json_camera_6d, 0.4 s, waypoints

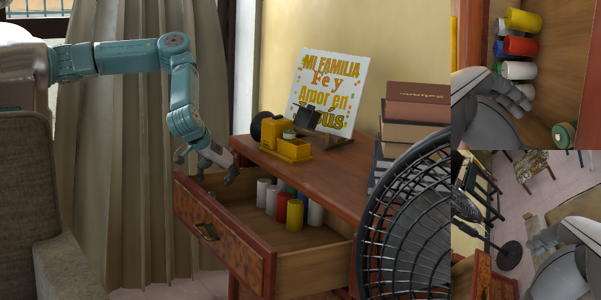R -531 -199 1442, 89 27 36, 9 68 -73, 96, tips 15 -12 123, 21 106 124, 4 106 125. L -29 77 1788, -16 63 76, -99 -13 -9, 54, tips 15 -12 124, 21 -81 125, 4 -81 125. Camera 721, 2 -95 -30
{"right": {"position": [-0.531, -0.199, 1.442], "rotation": [0.444, -0.684, -0.579, 0.088, 0.676, -0.731], "gripper": 0.096, "thumb": [0.015, -0.012, 0.123], "index": [0.021, 0.106, 0.124], "middle": [0.004, 0.106, 0.125]}, "left": {"position": [-0.029, 0.077, 1.788], "rotation": [-0.045, 0.761, -0.647, -0.987, -0.135, -0.090], "gripper": 0.054, "thumb": [0.015, -0.012, 0.124], "index": [0.021, -0.081, 0.125], "middle": [0.004, -0.081, 0.125]}}

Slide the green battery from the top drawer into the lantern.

{"right": {"position": [-0.532, -0.199, 1.442], "rotation": [0.444, -0.684, -0.579, 0.089, 0.676, -0.731], "gripper": 0.096, "thumb": [0.015, -0.012, 0.123], "index": [0.021, 0.106, 0.124], "middle": [0.004, 0.106, 0.125]}, "left": {"position": [-0.033, 0.102, 1.801], "rotation": [-0.048, 0.769, -0.637, -0.987, -0.135, -0.089], "gripper": 0.054, "thumb": [0.015, -0.014, 0.124], "index": [0.021, -0.080, 0.125], "middle": [0.004, -0.080, 0.125]}}
